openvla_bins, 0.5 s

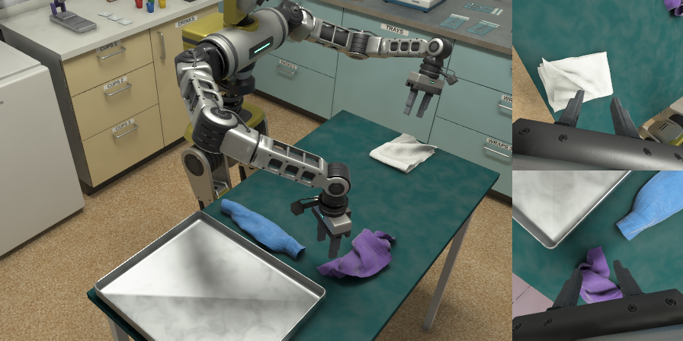R 175 184 1246, -1 79 62, -35 -58 73, 51. L 505 -186 1617, -28 91 30, -88 -12 -45, 44. Base. Camera 1003, 1 -79 -62

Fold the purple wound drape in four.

129 134 133 128 156 152 118 99 130 116 68 165 146 102 128 128 128
